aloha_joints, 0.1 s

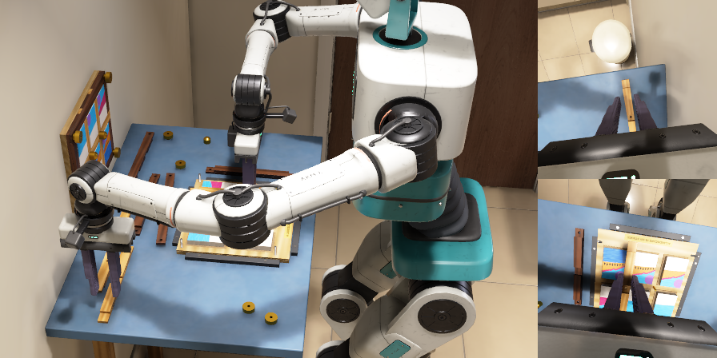R joints 76 22 -90 112 -103 90 -90, 356 -38 60, 0 0 -100, 0 100 0, 19. L joints 80 34 -87 58 -96 84 114, 594 296 54, 0 0 -100, 100 0 0, 31. Torso joints 308. Base. Camera 174 1424 1207, 8 -79 -60, -99 -11 1
[1.399, 0.597, -1.513, 1.010, -1.667, 1.461, 1.990, 0.24, 1.333, 0.380, -1.568, 1.950, -1.804, 1.576, -1.573, 0.15, 0.308, 0.000, 0.000, 0.000]

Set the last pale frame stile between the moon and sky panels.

[1.376, 0.588, -1.517, 0.991, -1.673, 1.435, 1.980, 0.24, 1.327, 0.380, -1.575, 1.948, -1.813, 1.569, -1.579, 0.07, 0.308, 0.000, 0.000, 0.000]
